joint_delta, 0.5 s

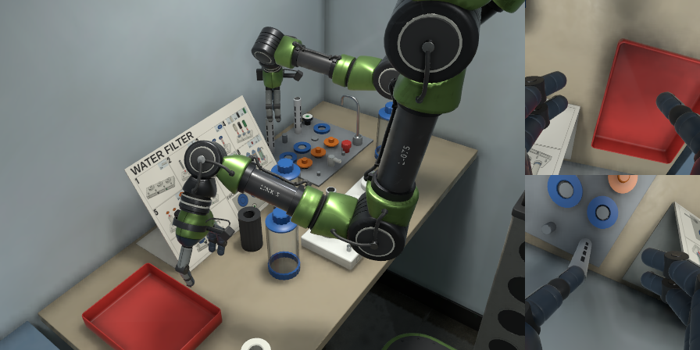R joints -12 33 67 -33 -85 -114, 678 -145 982, -5 6 -100, -57 82 8, 50, tips 0 -34 146, 12 33 147, -12 33 147. L joints 20 1 109 -38 -100 -110, 432 410 970, 1 -4 -100, -16 99 -4, 79, tips 0 49 146, 12 -48 147, -12 -48 147. Torso joints 744. Base. Camera -190 897 1774, 53 -59 -60, -77 -63 -6

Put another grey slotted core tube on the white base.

R526579352484555563499t500500500i500500500m500501500 L500499501500500500501t500500500i500500500m500500500 B500500500
